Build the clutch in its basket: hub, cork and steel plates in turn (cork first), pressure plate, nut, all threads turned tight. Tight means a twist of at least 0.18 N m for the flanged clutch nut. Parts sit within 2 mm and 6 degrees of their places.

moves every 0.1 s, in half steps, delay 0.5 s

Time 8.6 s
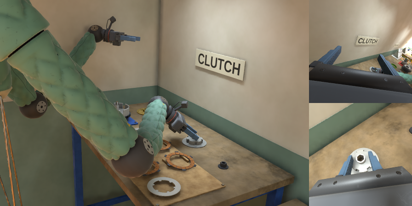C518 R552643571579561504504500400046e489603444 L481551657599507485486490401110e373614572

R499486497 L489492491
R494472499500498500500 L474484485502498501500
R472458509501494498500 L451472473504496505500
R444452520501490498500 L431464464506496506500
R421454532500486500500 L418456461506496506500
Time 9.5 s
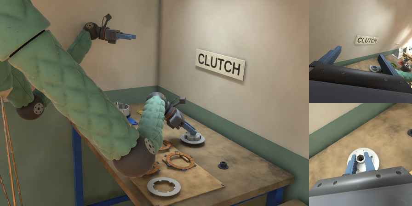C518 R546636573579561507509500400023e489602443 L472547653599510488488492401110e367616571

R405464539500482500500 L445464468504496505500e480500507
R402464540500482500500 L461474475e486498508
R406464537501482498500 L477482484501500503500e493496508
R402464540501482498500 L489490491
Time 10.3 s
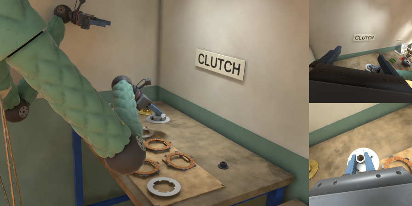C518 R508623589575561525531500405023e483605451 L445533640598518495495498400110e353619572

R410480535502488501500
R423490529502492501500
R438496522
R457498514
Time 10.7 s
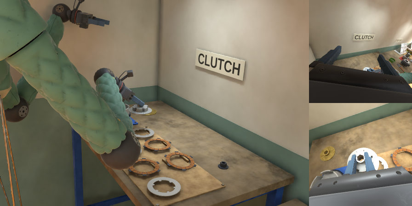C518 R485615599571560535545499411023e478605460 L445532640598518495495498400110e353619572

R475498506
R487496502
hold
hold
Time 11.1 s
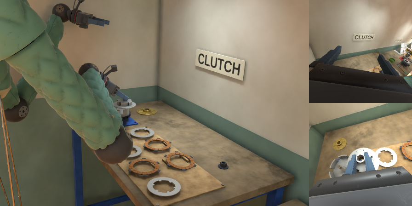C518 R468613606569561540550500413023e472606468 L445532640598518495495498400110e353619572

R500496496
hold
hold
L499496495
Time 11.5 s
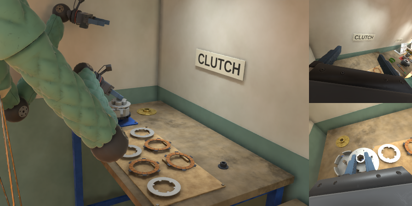C518 R465613608569561540550500413023e470607470 L445532640598518495495498400110e353619572

L498494492
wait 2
R497496510 L499496497
R492496525
R484496551
R480498569e467484569
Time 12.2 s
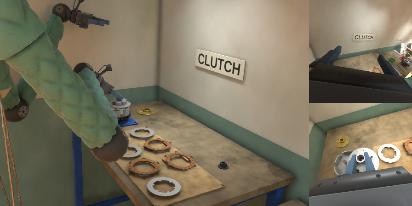C518 R465614608569561540550500413023e470607470 L445532639598518495495498400110e353619572

R479502571e465484567
R484510555
R492522530
R498532508500498500500
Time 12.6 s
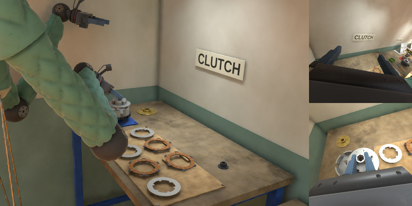C518 R464614612569561540550500413023e467605476 L445532639598518495495498400110e353619572

R499536497
R500534496
R499530497
R499528497
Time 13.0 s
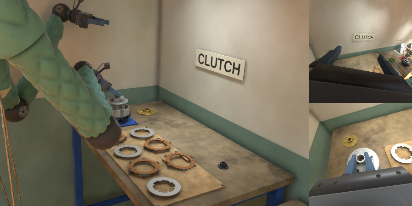C518 R460616626569561540550500413023e462603486 L444532640598518495495498400110e353619572

R499524497
R499516497
R499508497
R499504497500500500513
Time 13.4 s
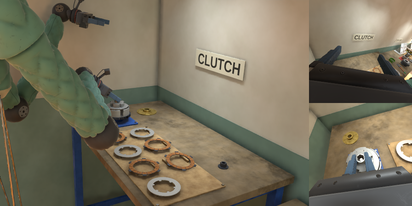C518 R460624626569561540550500414023e460605484 L445532639598518495495498400110e353619572

hold
hold
hold
R499496497
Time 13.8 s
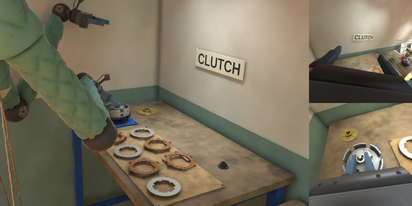C518 R460630627569561540550500414023e459605484 L444532640598518495495498400110e353619572

R499486497
R500472496
R500448488
R496436475502500501500
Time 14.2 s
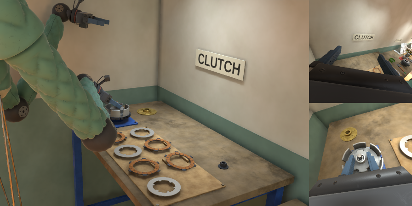C518 R460630627569561540550500414036e459605484 L444532639598518495495498400110e353619572

R491452444503500502500
R488484414504500505500
R487516400504498505500
R486534401504498505500
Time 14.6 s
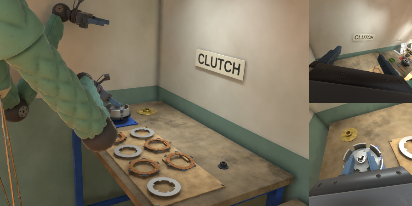C518 R460627626569561540550500414036e460605484 L445532640598518495495498400110e353619572

R487548409
R486552413503500502500
R485554415504500505500
R488548418 L499496497
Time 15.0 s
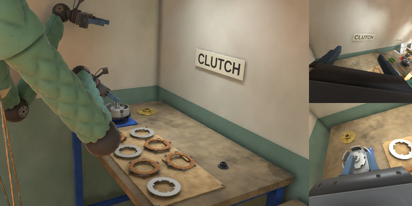C518 R458620613567562542551503414036e464609471 L445532639598518495495498400110e353619572

R491532429502500501500
R490522438502500501500
R493510456
R496502472
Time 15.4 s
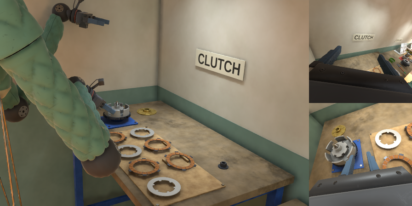C518 R455630594565562544552506415036e465615452 L444532639598518495495498400110e353619572

hold
R499498495
hold
hold
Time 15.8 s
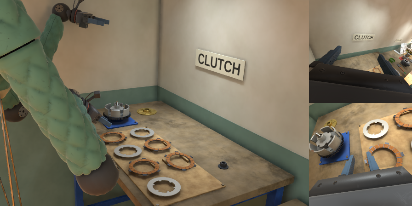C518 R453637582564563545552509415036e466617441 L444532639598518495495498400110e353619572

R504506500
R510514503
R514522504500502500500
R514528504
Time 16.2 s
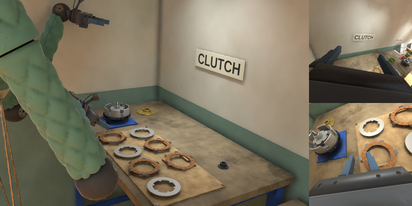C518 R453638578564563545552509415036e466618438 L445532639598518495495498400110e353619573

R508526502500502500500
R503518499
R499510497
hold
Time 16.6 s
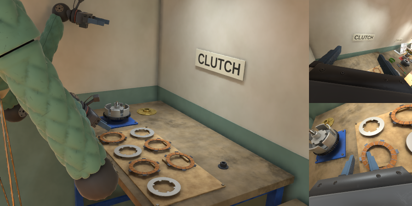C518 R454640579564563545551509415036e466618438 L445532639598518495495498400110e353619573

hold
R499498497500500500464
hold
hold
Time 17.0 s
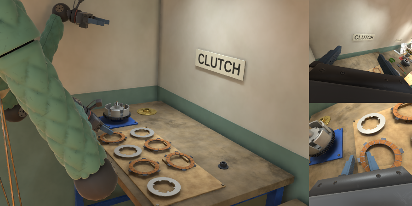C518 R456645580564563544550508414036e465618438 L445532639598518495495498400110e353619573

hold
R499494497
R499484497
R501472503
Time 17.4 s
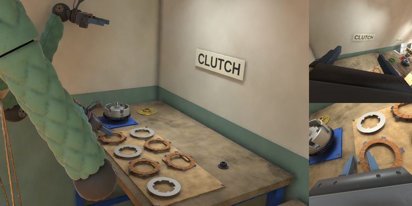C518 R456646580564563544550508414033e465618438 L445532639598518495495498400110e353619573

R498456527
R497446552
R497444575
R496446590
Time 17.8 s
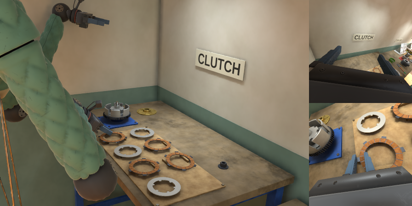C518 R456645580564563544550508414022e465618438 L445532639598518495495498400110e353619573

R495446595
R496446593502502501500
R496444593
R495450592e475470597
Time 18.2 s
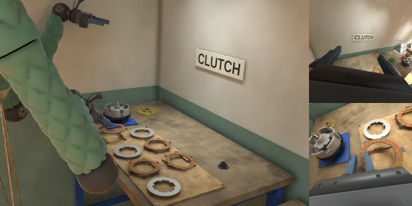C518 R456636587564563544550508414022e465617445 L445532639598518495495498400110e353619573

R496464593
R496480593
R497492580
R498496566
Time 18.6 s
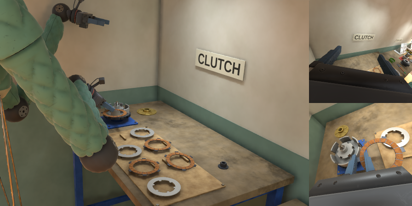C518 R455625611565563543549509413022e462611470 L445532640598518495495498400110e353619572

R498498543
R497496524
R500496507500500500500
hold
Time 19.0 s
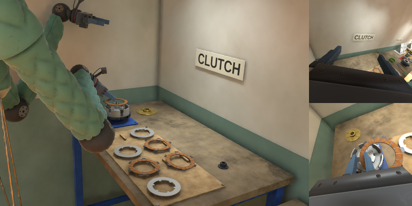C518 R454620630565563543549509413022e456605488 L444532640598518495495498400110e353619572

R499496497
hold
R498498499
R498506496501500498500
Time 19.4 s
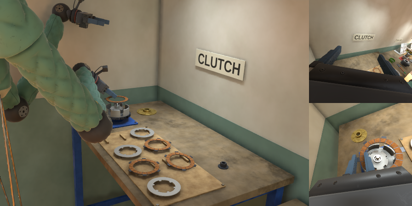C518 R454620637565563543549509413022e454602493 L445532639598518495495498400110e353619572

R498516496
R498528496
R497534498503500499500
R499532497
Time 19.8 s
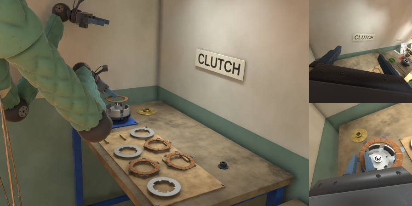C518 R454620638565563543549509413022e454602493 L445532639598518495495498400110e353619572

R499522497
R499512497
R499506497500500500510
R499502497500500500508
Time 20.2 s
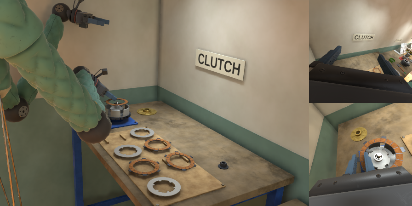C518 R453625638565562543549509413022e454602493 L444532639598518495495498400110e353619572

hold
hold
R499496497
R499484497
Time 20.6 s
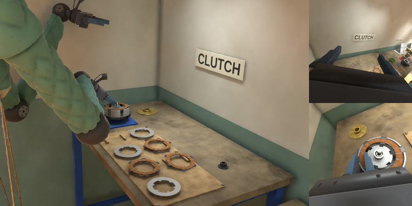C518 R454630638565562544549509413022e452604492 L445532639598518495495498400110e353619572

R500468496
R508444486500498500500
R517432471498496499503
R538450443497494498500
